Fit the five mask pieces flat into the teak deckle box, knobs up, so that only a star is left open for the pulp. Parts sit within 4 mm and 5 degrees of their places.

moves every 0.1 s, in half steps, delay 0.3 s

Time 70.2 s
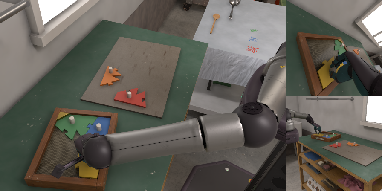C544 R465680362505600507446497584010t515533624i523558625m506560625r490543556l478542551e566607342

R503510503
R503510503
hold
hold
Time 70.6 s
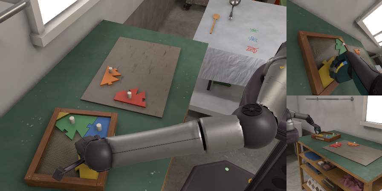C544 R465682362505600507446497584010t515533624i523558625m506560625r490543556l478542551e566608342

hold
Rt501507498m500496498
Rt500503499i500499499m500498499
Rt500499500i500501500m500501500
Rt500497500i500503500m500503500
Rt500496500i500504500m500504500
hold
Ri500503500r500499501l500500501
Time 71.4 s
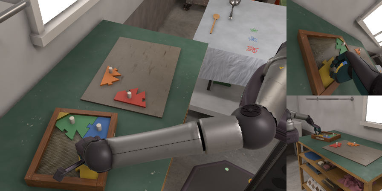C544 R465683362505600507446497584012t515532624i524559625m506561625r490543556l478542551e566608342

Ri500502500r500498503l500498503
Rt500497500i500505500m500503500r500497504l501497505
R502490499r500499506l500499504
R503480501r500499504l500500503
